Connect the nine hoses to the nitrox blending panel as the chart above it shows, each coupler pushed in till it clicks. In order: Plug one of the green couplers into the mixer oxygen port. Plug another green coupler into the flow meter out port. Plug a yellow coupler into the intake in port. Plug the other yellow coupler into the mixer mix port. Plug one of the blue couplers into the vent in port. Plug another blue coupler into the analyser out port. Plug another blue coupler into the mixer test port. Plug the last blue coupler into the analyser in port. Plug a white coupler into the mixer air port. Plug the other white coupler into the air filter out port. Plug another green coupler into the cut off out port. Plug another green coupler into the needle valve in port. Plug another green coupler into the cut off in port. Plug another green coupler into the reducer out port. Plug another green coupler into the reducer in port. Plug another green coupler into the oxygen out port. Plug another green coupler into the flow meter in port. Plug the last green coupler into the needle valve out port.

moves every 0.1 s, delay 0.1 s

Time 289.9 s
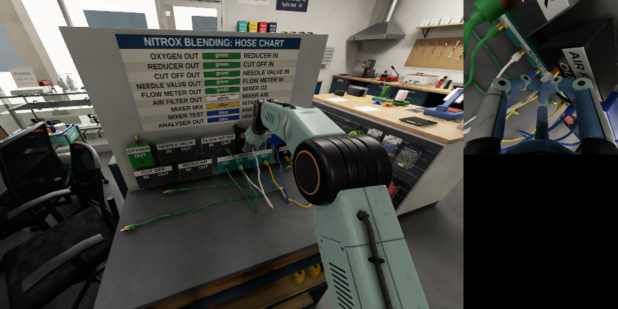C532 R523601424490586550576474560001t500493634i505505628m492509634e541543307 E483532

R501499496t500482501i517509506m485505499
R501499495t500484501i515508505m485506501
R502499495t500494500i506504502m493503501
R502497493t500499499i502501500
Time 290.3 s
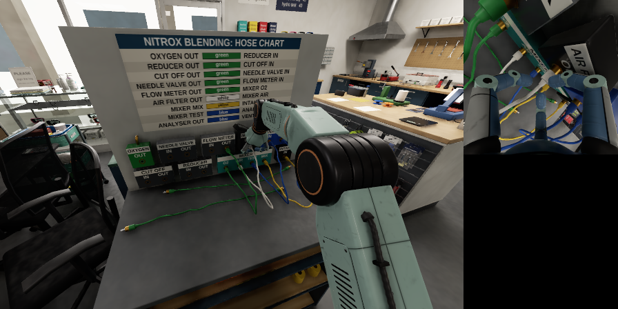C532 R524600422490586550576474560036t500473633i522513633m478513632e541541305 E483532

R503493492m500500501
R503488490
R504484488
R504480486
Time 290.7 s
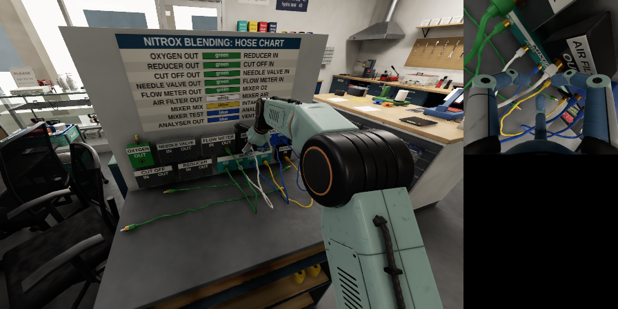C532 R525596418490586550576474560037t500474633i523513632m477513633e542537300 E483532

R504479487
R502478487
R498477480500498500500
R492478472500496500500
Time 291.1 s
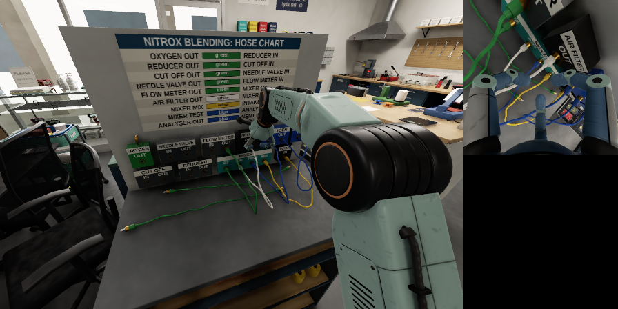C532 R526587412490586550576474560037t500474633i523513632m477513633e543532293 E483532

R480491467500493500500
R469507466499489500500
R461513470499486500500
R457512473500485500500
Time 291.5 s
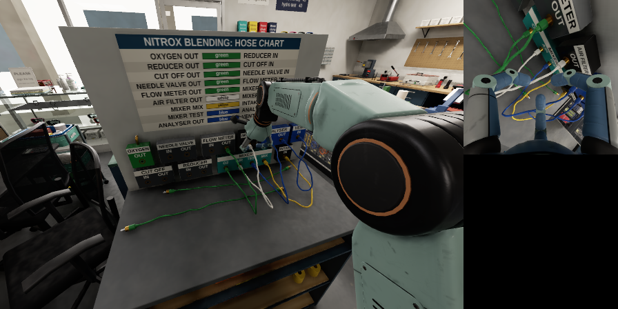C532 R518585400485586549569474567037t500474633i523513632m477513633e543526284 E483532

R455509476500484500500
R453506479500482501500
R451503483499481501500
R452503486499482501500
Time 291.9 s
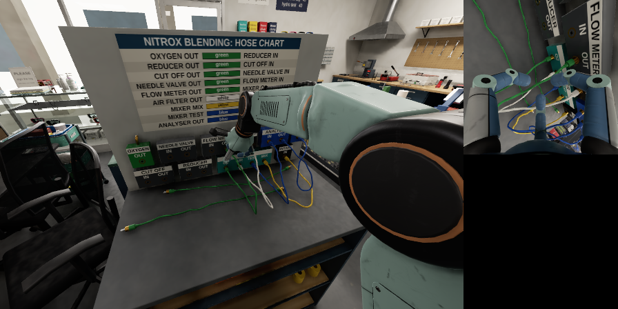C532 R498589389474586544551473582037t500474633i523513632m477513633e541524279 E483532

R453507490500482501500
R454513493500481501500
R456519498500481501500
R458526503500482501500
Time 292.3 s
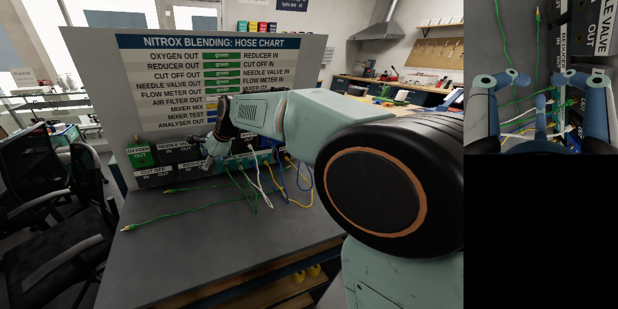C532 R475593384461586534524474594037t500474633i523513632m477513633e534529286 E483532

R461533508500482501500
R465536512500482502500
R468540515500483502500
R470542516500485501500
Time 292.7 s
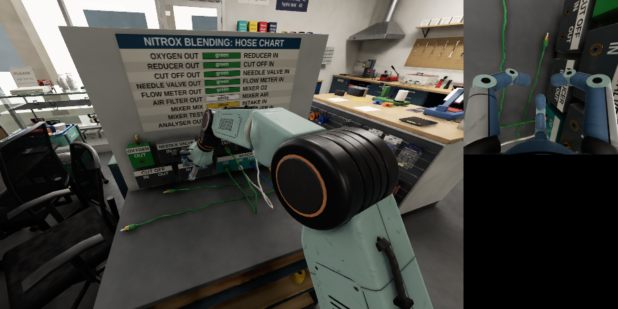C532 R458607387453585522498474597037t500474633i523513632m477513633e526540299 E483532

R471542515500487501500
R472541513501488501500
R475537511501492501500
R480530507500496501500
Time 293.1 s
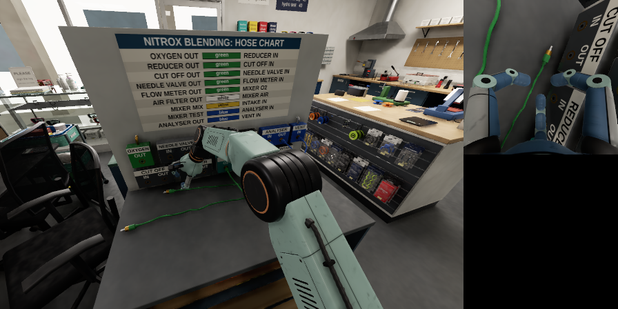C532 R446625393449585513480474594037t500474633i523513632m477513633e517556311 E483532

R487522504
R491515503
R495507502
R499503500
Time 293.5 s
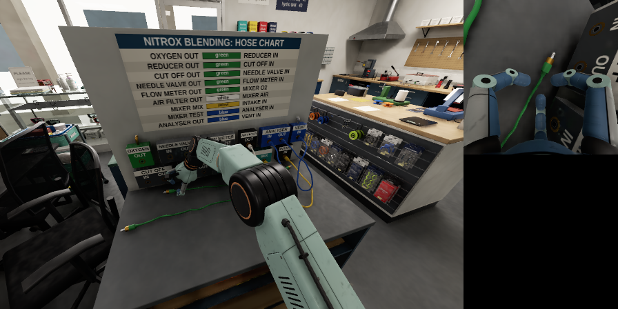C532 R440634395448585511478474594037t500474633i523513632m477513633e514563314 E483532

hold
hold
R492505503501502500500
R485510506501504500500
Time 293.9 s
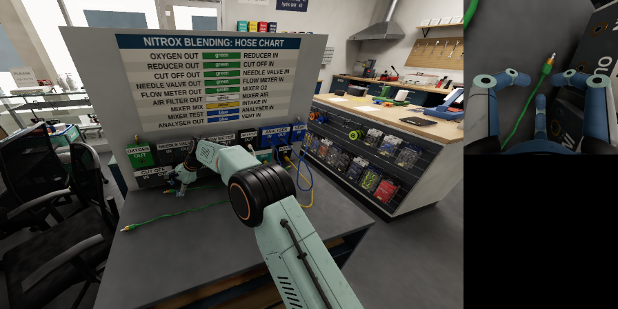C532 R440634395448585512478474594037t500474633i523513632m477513633e514563314 E483532

R485515505
R490517502500502500500
R495514501
R498511500
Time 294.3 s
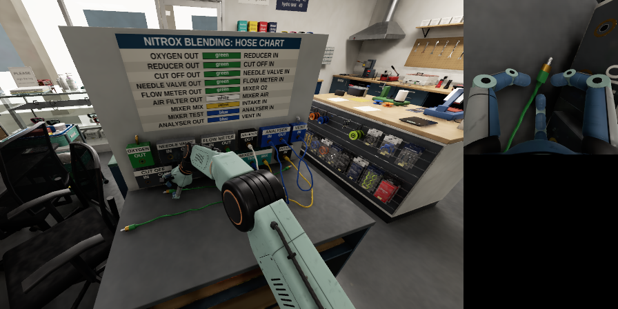C532 R434641397449585514482473595037t500474633i523513632m477513633e511569315 E483532

R499507500
hold
hold
Rt500502500i498499500m503499499
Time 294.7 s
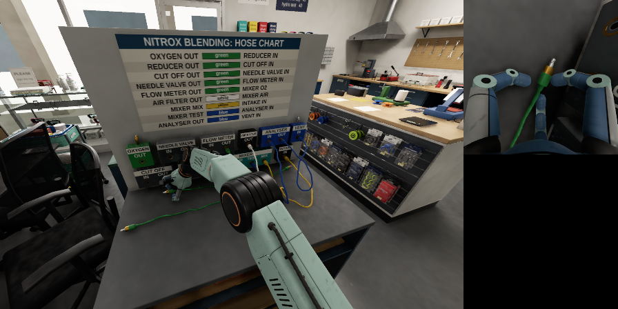C532 R434642397449585514482473595036t500474632i523513632m477513633e510569316 E483532

Rt500505500i496498500m505497499
Rm504497500
Ri496498500m504498500
Rt500503500i496498500m504498500
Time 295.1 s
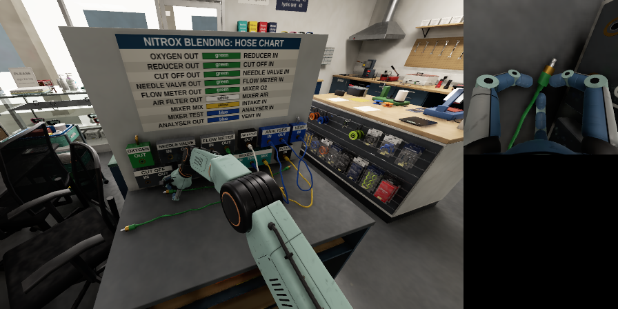C532 R434642397449585514482474595028t500478632i519511632m481511632e510569316 E483532

Ri500500501m504498500
Rt500503500i501500500m504497500
Rt500503500m504497500
Rt500504500m505497500
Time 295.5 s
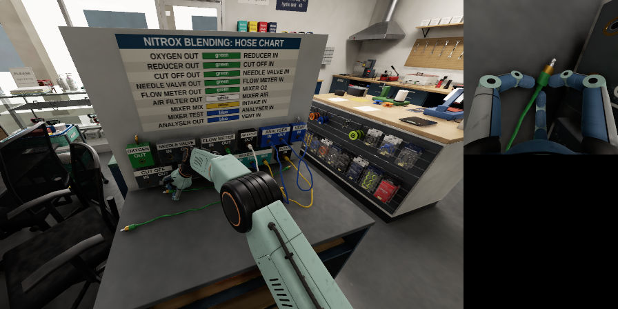C532 R434642397449585515482473595023t500481632i519511632m485509633e510569316 E483532

Rt500504500i500501500m505498500
Rt500504501m505497500
Rt500499500m505497499
Rm505497499
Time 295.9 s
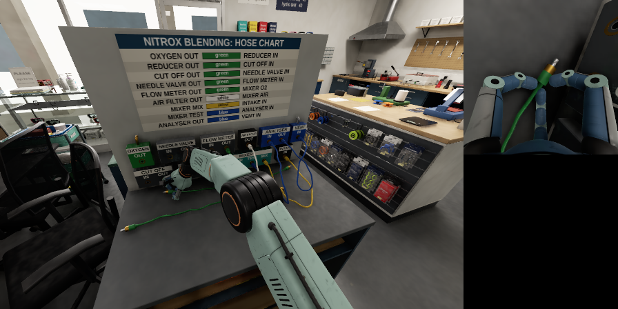C532 R434643397449585515482473595017t500486633i521512632m490506633e510569316 E483532

Rt500500499m502499499
Rt500504498i495497498m505497496
Rt500505498i495497497m505497495
hold
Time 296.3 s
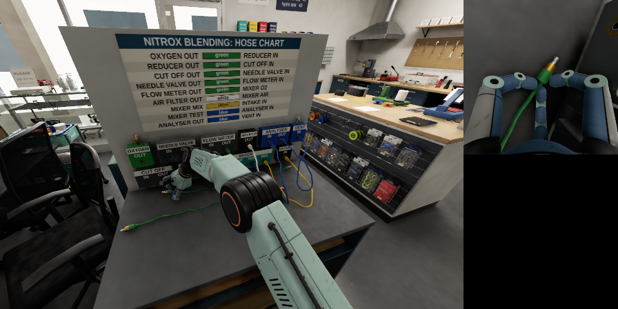C532 R434643397449585514482473595014t500486632i519511632m493505632e510569316 E483532

Rt500503499i498498499m503497497
Rt500503499i498497499m504497497
R500500500t500504498i497497499m505496496
R502493499t500505498
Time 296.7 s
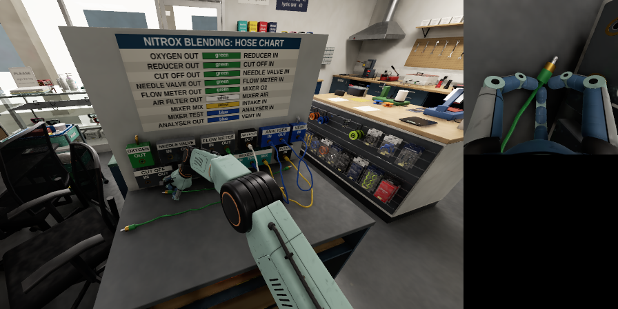C532 R434643397449585514482473595013t500486632i517511631m493505632e510569316 E483532

R505483498t500505497i496496498m506495495
R506470495t500506497i496496498m507495494
R504461491500500501500t500504498i499499500m505496496
R495456485501499503500t500503499i501500501m504496497
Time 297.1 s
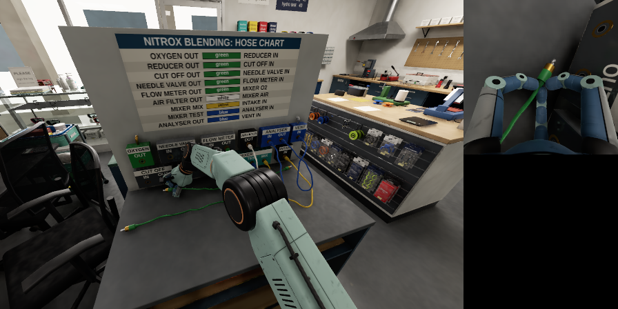C532 R436634395449585515482473595009t500488632i514508629m494505632e513562312 E483532

R486453480501498504500t500503499
R479455476500498504500i501500501
R476456475501498505500
R475459475501498505500t500504498
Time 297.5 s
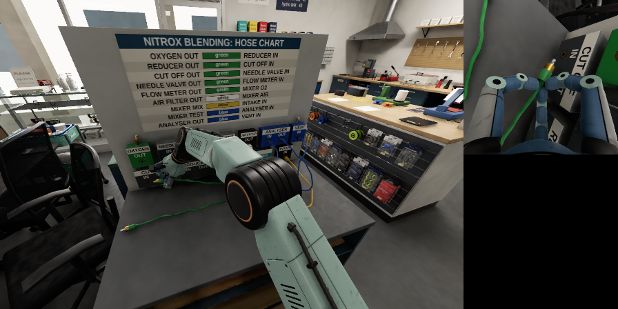C532 R429614386443581515482471594009t500488632i515508630m494506633e513552305 E483532

R474459474501498505500i499500500
R473460474501498506500
R473460474501498506500m505495497
R475458473501497506500
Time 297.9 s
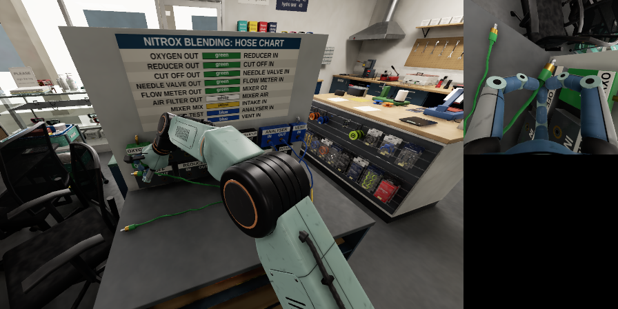C532 R418596375437576514482467593009t500488632i515508630m494506633e512546298 E483532

R477458472501497507500
R481458472501497507500
R483455471501497507500m505495496
R488455470501497508500
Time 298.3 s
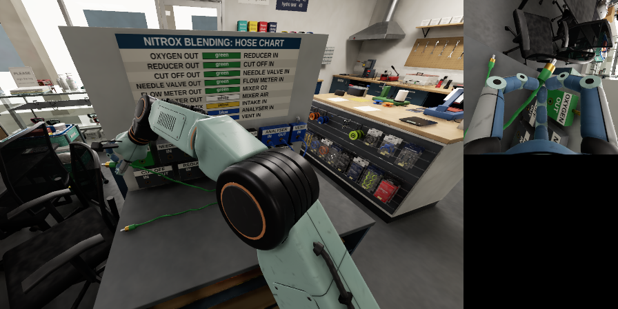C532 R408577363429569513481464591009t500488633i514508630m494506633e512541291 E483532

R493455470501497508500
R500455470501497509500
R506454470501497509500
R513455471501496509500
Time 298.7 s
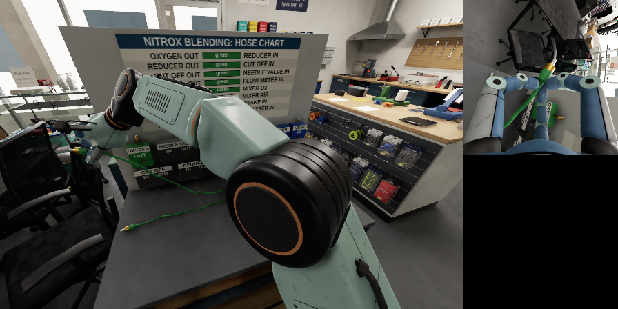C532 R406557349420560511482460590009t500488633i514508630m494506633e519532282 E483532

R519457473501496509500
R526459475500497508500
R530461476500497507500
R534462478501497507500
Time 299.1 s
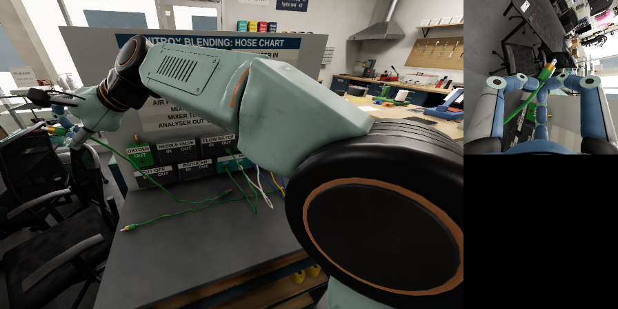C532 R413541339414550509484457589009t500488633i514508630m494506633e529525275 E483532

R537464479501498506500
R540465481500498505500
R541467482500498505500
R542469484500498505500
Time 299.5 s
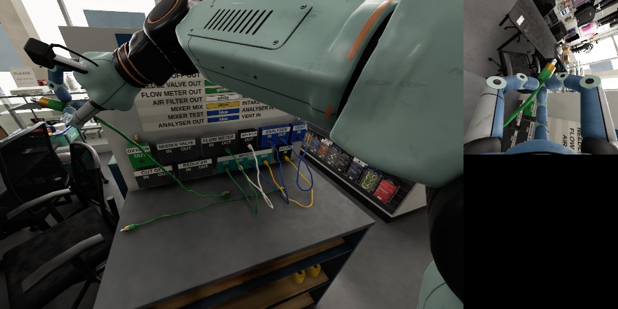C532 R431523329409540506486454588009t500488633i514508630m494506633e546518261 E483532

R544470485500498504500
R546470486500498503500
R545472487500499502500
R546474487500499502500
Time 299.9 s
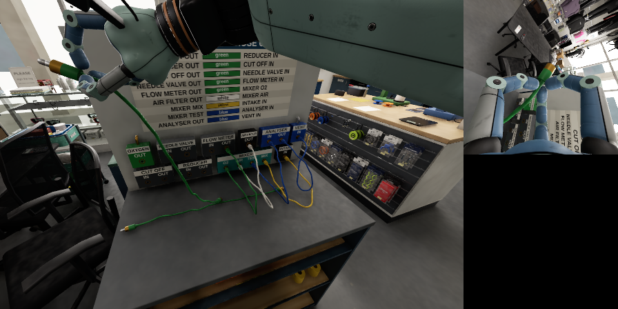C532 R448511323406535504487453587009t500488633i514508630m494506633e552516252 E483532

R548475486500498502500
R549480484500498502500
R548488483500498500500
R534508484500498497500
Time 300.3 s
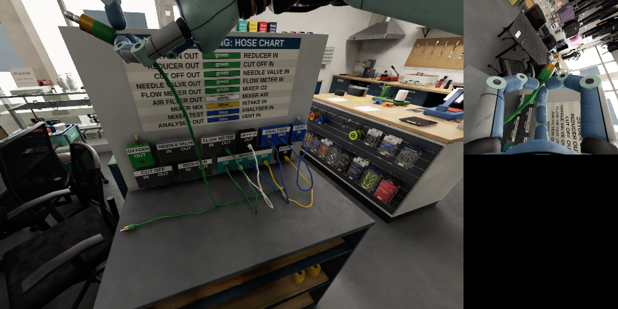C532 R468500317405531503487452587009t500488633i514508630m494506633e554516240 E483532

R513532487500497495500
R495546492499497493500
R483549497499498492500
R476549500500500492500
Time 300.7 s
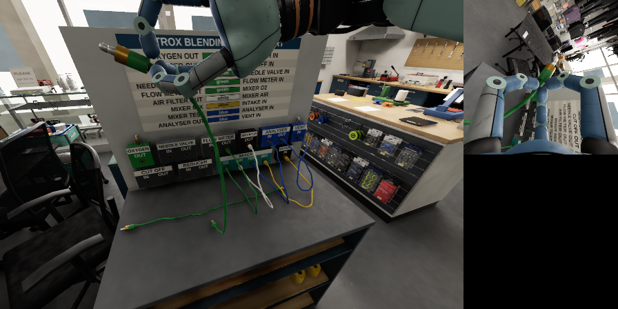C532 R476511311407536500482453586009t500488633i514508630m494506633e553517231 E483532

R473549501500501492500
R472547503499503492500i499499500m505495496
R471546505499504492500t500505497i498499499m506495495
R470545507499505491500t500506497i497498499m507494495
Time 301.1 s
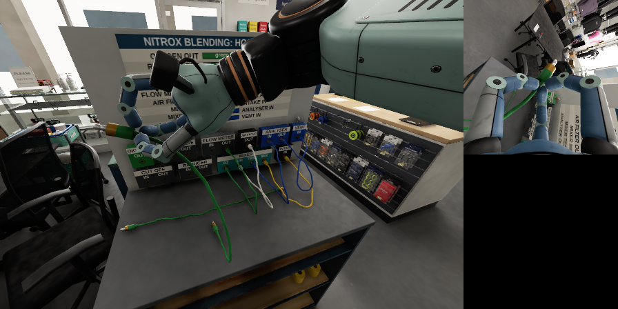C532 R465533311411546500477456587009t500488633i514508630m494505633e560517235 E483532

R468545508499506491500t500507496i497498498m507494494
R467543510499507491500t500507496i497498499m508493494
R466543511499508491500t500508496i497498499m509492493
R466542513499509492500t500508495i497498499m510491492
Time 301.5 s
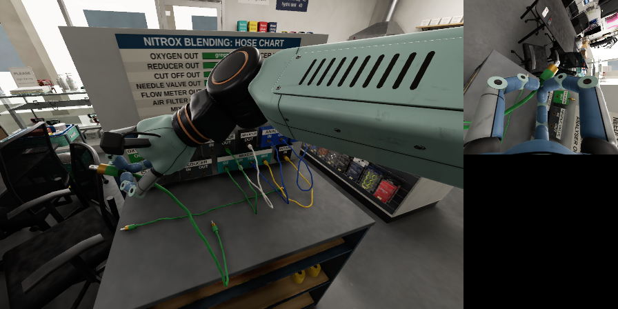C532 R450555315420559507479461590005t500489633i511506629m495506633e558516248 E483532

R465542514498510492500t500509494i497498498m511491491
R467541516498512491500t500510494i496498498m512490490
R469542519498515491500t500510493i496498497m512489489
R474542521497517492500t500510493i495498497m513489488
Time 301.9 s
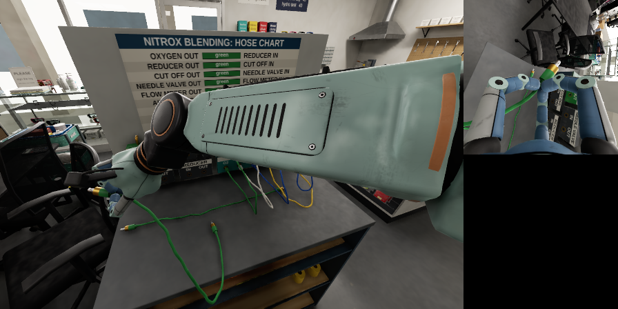C532 R437571320428568515486465593003t500490633i509504628m495507633e550517257 E483532

R479540523497518493500t500511492i494498496m514488487
R485537524497518494500m515487487
R490534525497519495500t500512491i494498496m515487486
R494530525498520496500i493498496m516486485
